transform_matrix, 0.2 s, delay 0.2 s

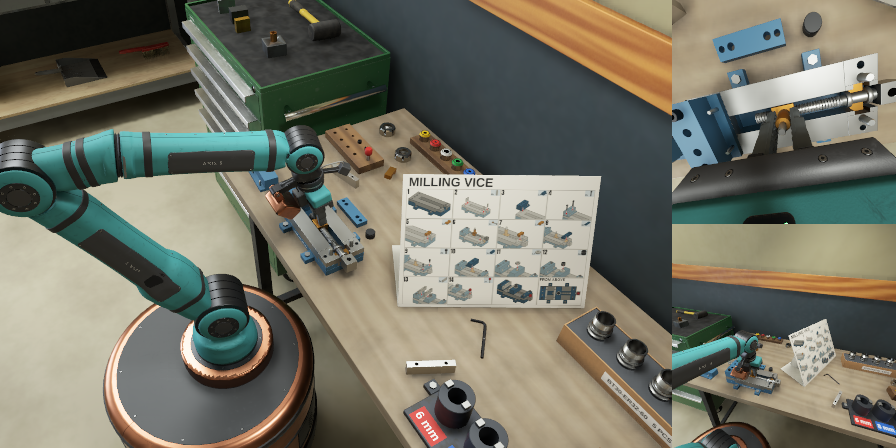R 334 -56 885, 18 0 -98, -1 -100 0, 18. Camera -142 -941 1842, 36 62 -70, 87 -50 1
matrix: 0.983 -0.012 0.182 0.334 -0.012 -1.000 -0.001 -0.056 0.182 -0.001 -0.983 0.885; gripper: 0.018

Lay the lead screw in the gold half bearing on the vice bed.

matrix: 0.983 -0.012 0.185 0.333 -0.010 -1.000 -0.013 -0.056 0.186 0.011 -0.983 0.883; gripper: 0.000
